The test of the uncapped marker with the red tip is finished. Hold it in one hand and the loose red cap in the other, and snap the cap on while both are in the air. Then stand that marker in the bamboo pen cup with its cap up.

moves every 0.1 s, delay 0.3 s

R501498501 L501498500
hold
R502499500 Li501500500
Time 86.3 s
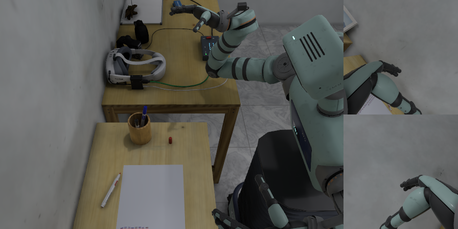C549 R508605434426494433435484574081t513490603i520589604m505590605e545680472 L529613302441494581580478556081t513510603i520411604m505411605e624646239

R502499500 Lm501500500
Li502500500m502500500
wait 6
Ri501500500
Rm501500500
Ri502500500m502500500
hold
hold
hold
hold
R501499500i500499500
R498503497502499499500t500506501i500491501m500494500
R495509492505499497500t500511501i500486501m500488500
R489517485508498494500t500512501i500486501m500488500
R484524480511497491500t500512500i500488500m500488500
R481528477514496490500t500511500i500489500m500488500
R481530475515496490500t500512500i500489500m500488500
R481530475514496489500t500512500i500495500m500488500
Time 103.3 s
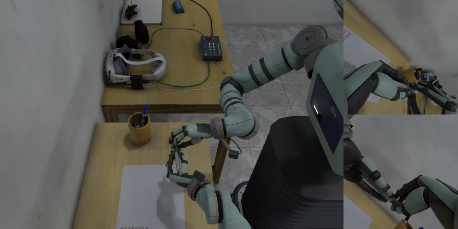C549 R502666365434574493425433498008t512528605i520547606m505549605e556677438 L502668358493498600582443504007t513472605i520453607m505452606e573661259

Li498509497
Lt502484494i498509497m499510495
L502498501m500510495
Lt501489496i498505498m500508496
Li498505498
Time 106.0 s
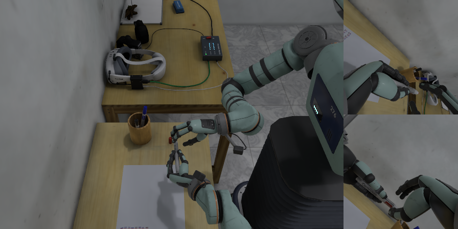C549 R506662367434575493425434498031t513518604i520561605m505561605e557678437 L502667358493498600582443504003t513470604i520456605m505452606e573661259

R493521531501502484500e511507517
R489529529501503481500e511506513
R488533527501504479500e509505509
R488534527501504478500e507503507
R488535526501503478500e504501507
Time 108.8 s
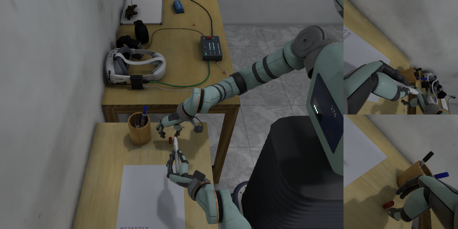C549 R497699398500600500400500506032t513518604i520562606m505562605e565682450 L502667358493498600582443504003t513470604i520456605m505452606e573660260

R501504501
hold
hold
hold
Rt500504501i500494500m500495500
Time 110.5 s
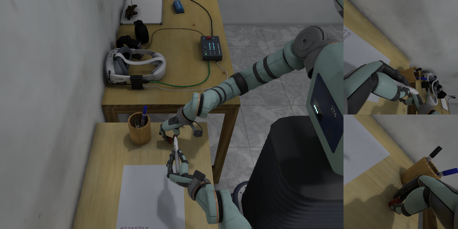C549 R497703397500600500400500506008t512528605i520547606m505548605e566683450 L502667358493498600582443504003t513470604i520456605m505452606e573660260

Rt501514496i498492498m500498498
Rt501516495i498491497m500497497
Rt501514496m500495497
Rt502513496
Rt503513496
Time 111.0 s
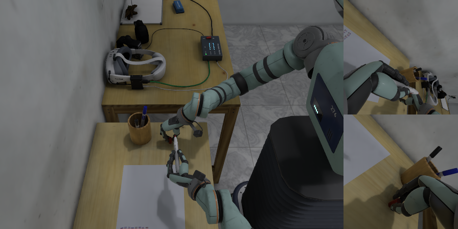C549 R497703397500600500400500506005t512529605i520546606m505546605e566683450 L502667358493498600582443504003t513470604i520456605m505452606e573660260

hold
hold
R501493501
R501487501e494495500
R501480500499500499500
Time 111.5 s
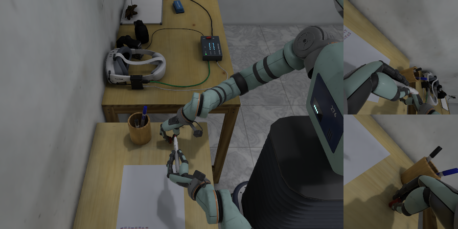C549 R497704397500600500400500506004t511529605i521545606m506546605e566683450 L502667358493498600582443504003t513470604i520456605m505452606e573660260

R501475500497500499500
R501474500492502498500
R501476500487504496500t504513496m499494497
R502481500482505494500
R502484500478506494500
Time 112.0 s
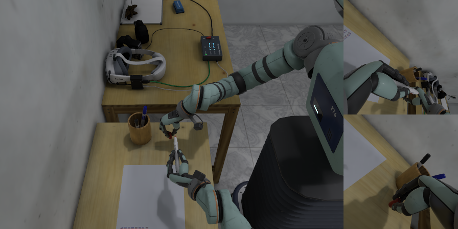C549 R497694397501600496400501507004t511529605i521545606m506546605e564682449 L502667358493498600582443504003t513470604i520456605m505452606e573660260

R502485500477506494500
R503485500477506493500
R503485500476506493500
R503486500476506493500
R503487500477506493500t504514495i498492497
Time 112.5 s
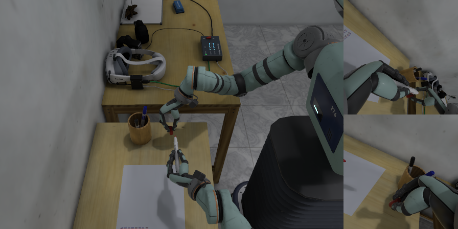C549 R497685396510590458403518514004t512530605i521545606m505546605e565683448 L502667358493498600582443504003t513470604i520456605m505452606e573660260

R503487500477506493500m500494497
R503487499477507493500
R503487498477507493500i497491497
R503487498476506494500t503514495
R504487498476506494500i497490496m500493496e512511487
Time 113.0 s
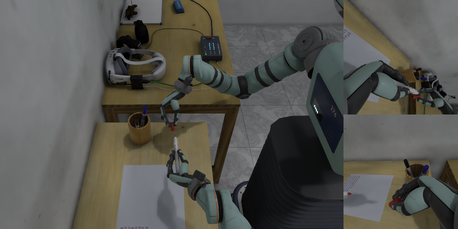C549 R499677394514561422408538513003t513530604i521545606m505546605e569686448 L502667358493498600582443504003t513470604i520456605m505452606e573660260

R504488498477506493500t503515495e512510489 Lm500509496
R503489496479506494500e511506499
R503491492483504495500e509504504
R503493489488503497500t503517494i496490496m499492496e506502503
R502496489493502498500
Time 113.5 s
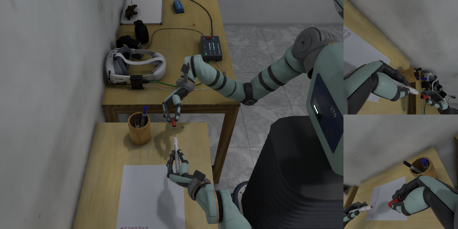C549 R500669392509519402416554503003t513530605i522545606m506546605e576691444 L502667358493498600582443504004t513470604i520456605m506452606e573661260

R502498491
hold
R501498499
R501498500t503512496i498491497m499495498
hold
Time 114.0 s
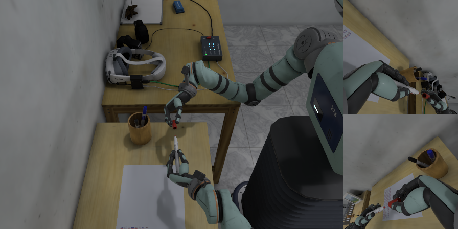C549 R501667387505503400419558498004t513530605i521546606m506546605e579693444 L502667358493498600582443504004t513470604i520456605m506452606e573660260

hold
R502498498
R502498496501501501500
R501498494502502501500
R502498492503502500500t502513495m500495497e497498503
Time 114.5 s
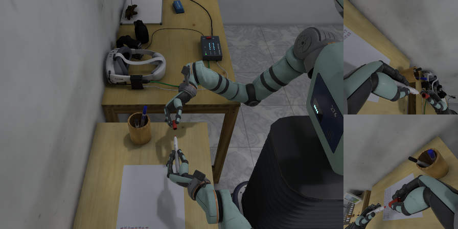C549 R501666386505503400419558497003t513530605i521545606m505546605e579693444 L502667358493498600582443504004t513470604i520456605m506452606e573660260

R502499491503502500500t502514495i497491496e497497506
R502499491e497498503
R502498491501501500500m500494497e497499499
R502499492t503514495
R502499492
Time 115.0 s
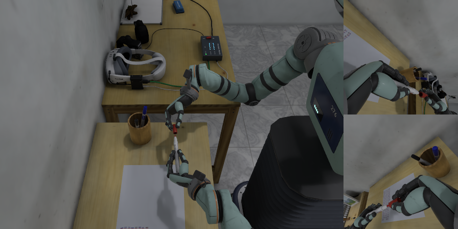C549 R501667382502507400418557502003t513530604i521545606m505546605e579692445 L502667358493498600582443504004t513470604i520456605m506452606e573660260

R501499492
R501499492
R502499493e497498502
R502499495e496497507
R501499497e497497506
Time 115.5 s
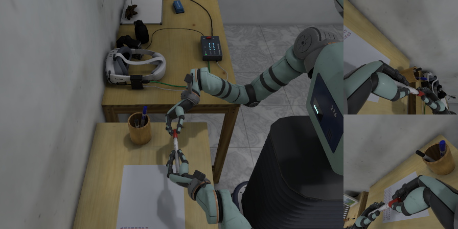C549 R501667377501508400418557504003t513530604i521545606m506546605e578692443 L502667358493498600582443504004t513470604i520456605m506452606e573660260

Re498498504
hold
hold
R501498499t503516494i496489496m499493496
R501498497
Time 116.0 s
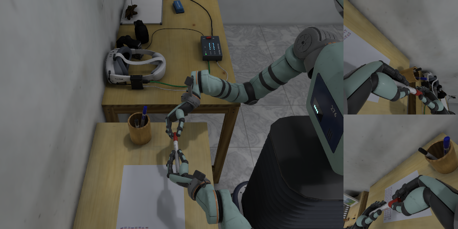C549 R501667375501508400418557504003t513530604i521545606m506546605e577691445 L502667358493498600582443504004t513470604i520456605m506452606e573660260

R502498494t504517494
R502498492t504519493i496488495m499492496 Lt502487496m499510495
R502499490t504520492i496487494 Lt502485495m499511494
R502499489 Lt502483494i498506498
R502499490 Lt502483494m498510495
R502499491
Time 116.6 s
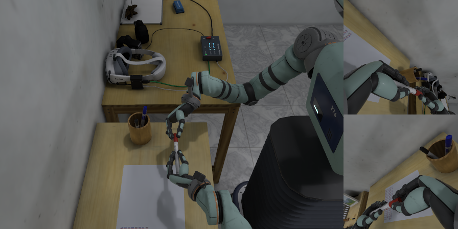C549 R501667374501508400418557504003t513530604i520545606m505546604e576691444 L502667357493498600582443504003t513470604i520456605m506452605e573660259

R503498492
hold
R502498495
Rt502519492 Lt499484494i499504498
Rt501519493i498487495
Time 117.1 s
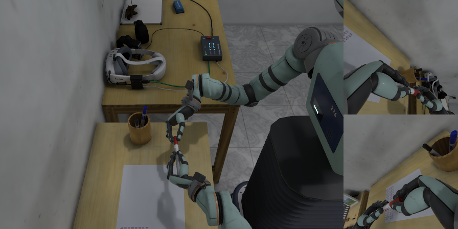C549 R502667371501508400418557504003t514530604i519546606m504545604e576692443 L502667357493498600582443504002t515470605i519458605m505454604e573660259

R502498497
R502498498t501517494i498488495m500493497
R501498500
R501498503t501516494 Lt498484494
R501498505m500494497
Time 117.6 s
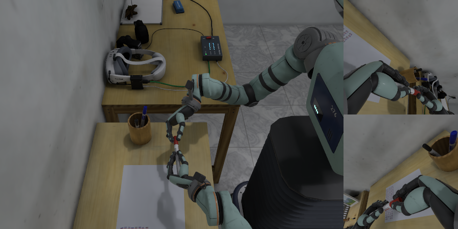C549 R502667371501508400418557504003t514530604i520546606m504546604e576692443 L502667357493498600582443504002t515470604i519457605m504453604e573660259

R501498506t501516494
R501498506
R501498505
Lt497483494i499504499m500510495
hold
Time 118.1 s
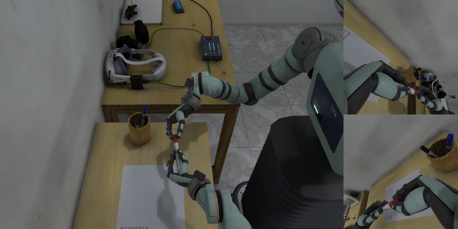C549 R502667374501508400418557504003t513530604i520546606m504546605e576691444 L502667358493498600582443504002t514470604i519457605m504453605e573661260

hold
hold
L501498501
Rt500516494 L501498504t498487495i499503498m500508496
Lt499496499i500501500m500503499
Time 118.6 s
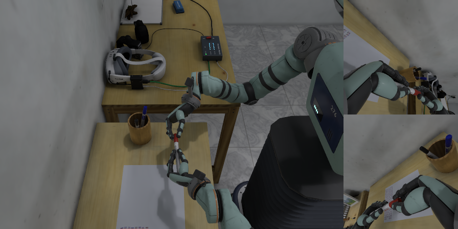C549 R502667374502508400418557503003t513530604i520546606m504546605e577691445 L502667358493498600582443504002t513470605i519457605m505453605e573661260

Lt500501500i500499500m500499500
R501498500t501511497i498491497m501496498 Lt500501500i500498500m500499500
Lt500501500i500498500m500498500
Lt500502500i500497500m500498500
Rt502512496i498492497m500495498 Lt500505499i500492500m500494500
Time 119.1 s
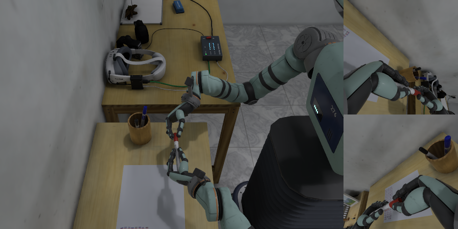C549 R502667375501508400418557504003t511530604i520545606m504546605e577691445 L502667359493498600582443504005t513472605i520457605m505451606e572661260

Lt500511499i500485500m500489500
Lt500512499i500483500m500487500
Lt500509500m501491500
Lt500504500
hold
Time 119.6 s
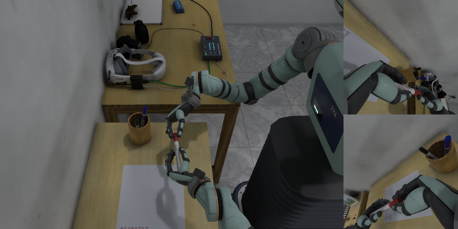C549 R502667375501508400418557504004t511529605i520545606m506547605e577691445 L502667359493498600582443504021t513479604i520446605m505443605e572661260

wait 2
Rt503512496 L501498500
L501499494
L502499487
L503500477
L504501467
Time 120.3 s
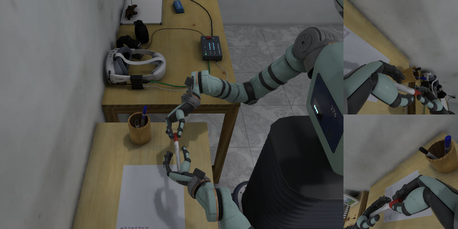C549 R502667375501508400418557503004t511529605i520545606m506547605e577691445 L502667358493498600582443504036t513485604i520437605m506437605e573660260

L504500463
L503500464
Rt504512496m499494497 L502500473
L502499484
L501498493
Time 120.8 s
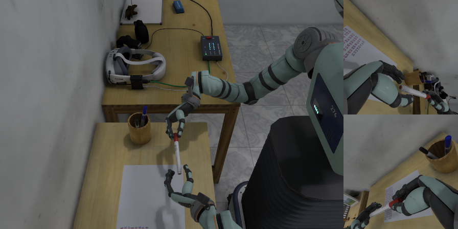C549 R502667374501508400418557503004t511529605i520545606m506547605e577691445 L504668342493498600582443504036t513485604i520437605m506437605e578649250

L501498499
hold
hold
R501494506500500501500
R500490511501499502500
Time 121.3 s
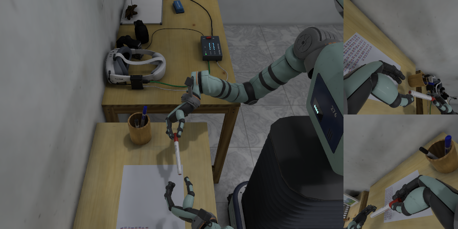C549 R502667374501508400418557504004t512529605i520545606m505546605e576691445 L504669335493498600582443504036t513485604i520437605m506437605e584647247

R499487514505499503500
R498485515508499505500
R497486513511498507500e486488510
R496489509513497509500m500496498
R496489507514497510500
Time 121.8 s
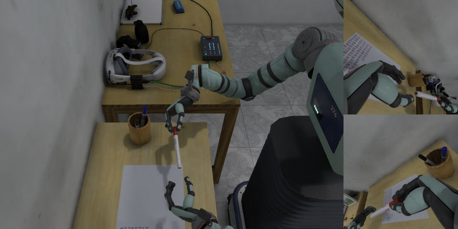C549 R501663379502513401416554506004t513529605i520545606m505546605e574689449 L504669335493498600582443504036t513485604i520437605m506437605e584647247

R497489507514497510500
R497490508514497510500
R496490508514497510500
R496490508514497510500
R496490509514497509500
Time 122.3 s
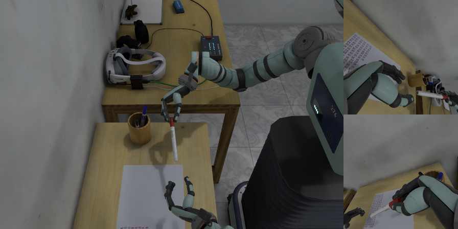C549 R498658384502538408407536512004t513529605i521545606m505546605e567682455 L504669335493498600582443504036t513485604i520437605m506437605e584647247

R496490508514497509500
R495490508515497510500
R495490509514497510500e491489503
R496490509514497510500e492490502
R496490509514497510500
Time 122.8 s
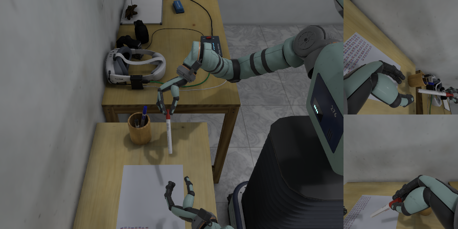C549 R495654389498562422402514513004t513529605i521545606m505546605e560674459 L504669335493498600582443504036t513485604i520437605m506437605e584647247

R496490508514497510500
R496490508514497510500
R496491509514497509500
R496491509514497509500
R496491509514498510500
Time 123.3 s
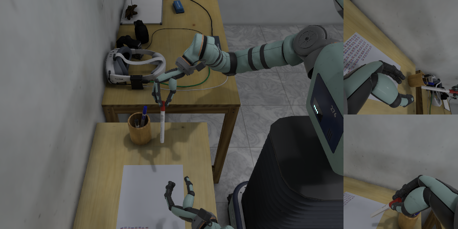C549 R491650394488580441401491508004t513529605i521545606m505546605e556667462 L504669335493498600582443504036t513485604i520437605m506437605e584647247

R496491508514497510500
R496491509514497510500
R496491509514497510500
R496491508514497510500
R497491508514497509500
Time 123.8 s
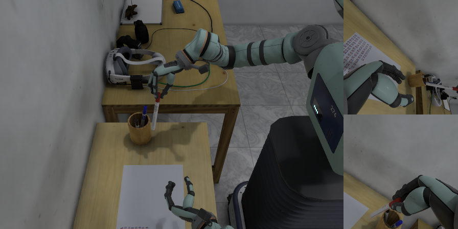C549 R488646399474589463404471497004t513529605i521545606m505546605e553662464 L504669335493498600582443504036t513485604i520437605m506437605e584647247

R497492507512498508500
R498494506509498507500
R499496504506499505500
R500497502503500502500t502513496
hold
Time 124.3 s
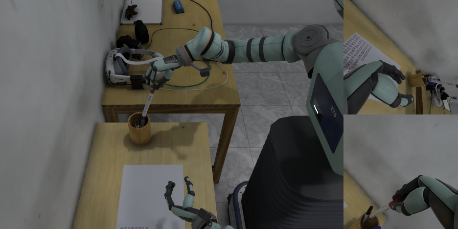C549 R485643404460590484411457483004t513529605i521545606m505546605e552657467 L504669335493498600582443504036t513485604i520437605m506437605e584647247

Rt502514495i497491496
hold
hold
R499502500500500498500
R496507500499500496500
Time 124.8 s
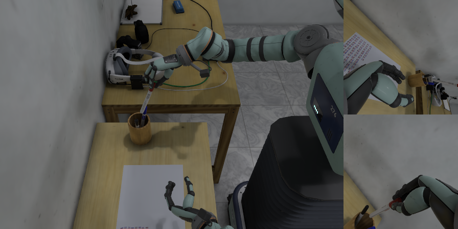C549 R484642405457590488412456481004t512530605i520545606m505546605e552657468 L504669335493498600582443504036t513485604i520437605m506437605e584647247

R492512500499500493500
R489517500499500491500
R489520500500500491500
R490522500500500492500t503515495i498489496m500494498
R493523499500500493500t503516494
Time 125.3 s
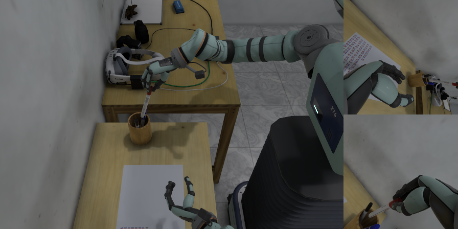C549 R481647404465593487409463481004t512530605i520546606m505546605e552657467 L504669335493498600582443504036t513485604i520437605m506437605e584647247

R496524498501500494500
R496524498501500495500m499493497
R497524499501500495500
R498524499501500496500
R498521500501500497500
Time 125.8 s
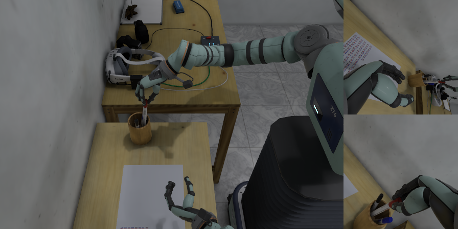C549 R477661403479597488405477481003t512530604i521545606m506546605e551659464 L504669335493498600582443504036t513485604i520437605m506437605e584647247

R498516500
R499511500500500499500
R500506500
R501502500
hold
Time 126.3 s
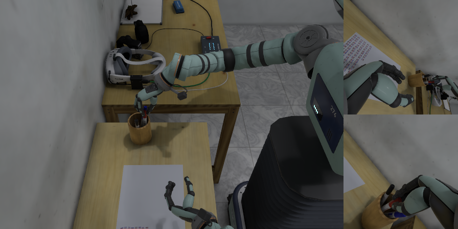C549 R475673403485598490403483481003t512530604i521545606m504546605e552662461 L504669335493498600582443504036t513485604i520437605m506437605e584647247

R501499501
R501499501
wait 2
R501500500i496489495
Rt502512496i497491496m500495497
R501500501t501504499i499497499m500498499
Rt500499500i501500500m500501500
Rt500499500i500502500
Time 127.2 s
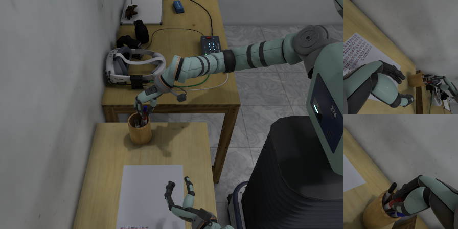C549 R475675403485598490403483480003t512530604i521545606m504546605e553663461 L504669335493498600582443504036t513485604i520437605m506437605e584647247

Rt500498500i500502500m500502500
R501500500t500498500i500503500m500503500
Rt501495500i500507500m500507500
Rt501493500i499510499m500509500
Rt501495500i499508499m501506500
Rt500498500
hold
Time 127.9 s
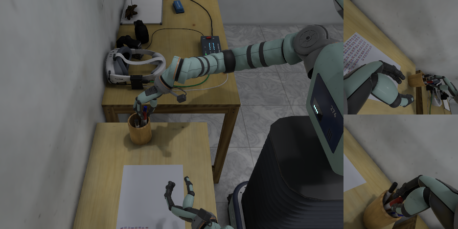C549 R475675403485598490403484480011t512526605i521549606m504550605e553664461 L504669335493498600582443504036t513485604i520437605m506437605e584647247

hold
R501498501
R502495501500501502500i500499500
R503491501499501504500
R505486502498500506500
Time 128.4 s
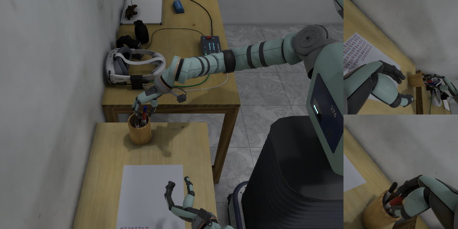C549 R475675403485598490403483480022t513522605i520557605m505556605e553664461 L504669335493498600582443504036t513485604i520437605m506437605e584647247

R508482502498500509500t500498500i500503500m500503500
R514482503499500512500t500492500i500508500m500509500
R521483505498500513500t500489500i500511500m500511500
R529486506498501515500m500509500
R535489506498501516500
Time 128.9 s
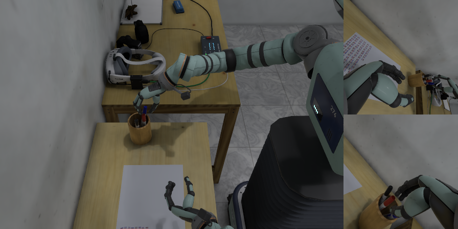C549 R477670403476596488405474482022t513522605i520556605m505556605e555665464 L504669335493498600582443504036t513485604i520437605m506437605e584647247

R538490506498500516500
R539491507498501516500
R537491506498501516500
R534492505498500515500
R526494504498500511500
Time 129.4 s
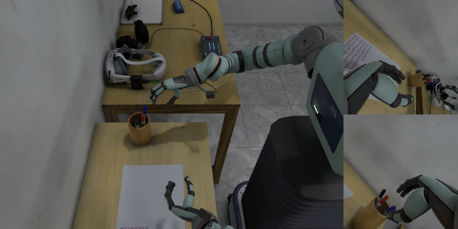C549 R492662406449585485417447484043t513511605i520567605m505567605e569673472 L504669335493498600582443504036t513485604i520437605m506437605e584647247

R516496503499501507500
R508498502
R503499501500500501500
hold
hold
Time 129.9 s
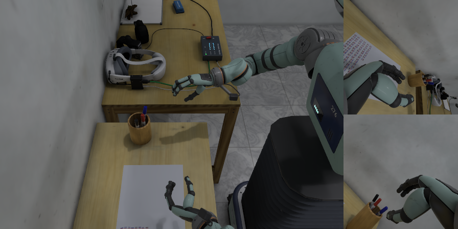C549 R507658409430570482432428488044t513511605i520567605m505568605e585681477 L504668335493498600582443504036t513485604i520437605m506437605e584647247

hold
hold
hold
hold
hold
